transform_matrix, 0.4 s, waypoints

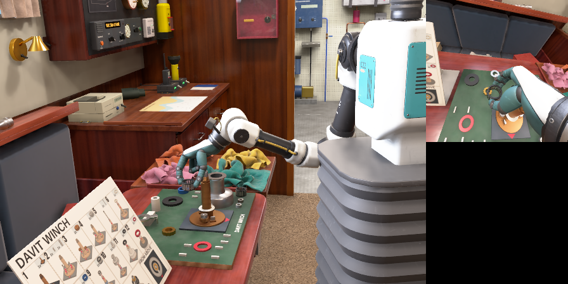R 477 -292 182, 26 35 -90, 81 -58 1, 34, tips 15 23 124, 24 71 125, 6 71 125, -10 43 56, -22 42 50. Base. Camera 478 971 677, -6 -96 -28, -100 7 -4
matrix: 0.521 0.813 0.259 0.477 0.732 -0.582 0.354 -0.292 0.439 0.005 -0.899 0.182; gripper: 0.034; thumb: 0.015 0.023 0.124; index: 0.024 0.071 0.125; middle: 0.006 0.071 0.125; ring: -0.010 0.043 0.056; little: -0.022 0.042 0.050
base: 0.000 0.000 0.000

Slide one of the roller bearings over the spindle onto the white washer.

matrix: 0.598 0.744 0.298 0.428 0.669 -0.669 0.324 -0.359 0.440 0.006 -0.898 0.224; gripper: 0.019; thumb: 0.016 0.038 0.120; index: 0.023 0.063 0.124; middle: 0.006 0.065 0.123
